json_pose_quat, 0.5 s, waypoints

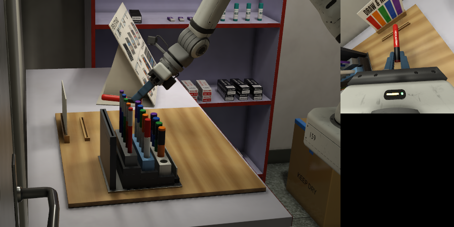R 552 -361 107, 70 -3 -71, -33 -90 -29, 15. Base. Camera 865 1089 630, -26 -90 -36, -97 26 4
{"arm": {"position": [0.552, -0.361, 0.107], "rotation": [0.072, -0.901, 0.214, -0.371], "gripper": 0.015}, "base": [0.000, 0.000, 0.000]}

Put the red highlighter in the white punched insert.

{"arm": {"position": [0.556, -0.285, 0.186], "rotation": [0.186, -0.780, 0.462, -0.379], "gripper": 0.000}}
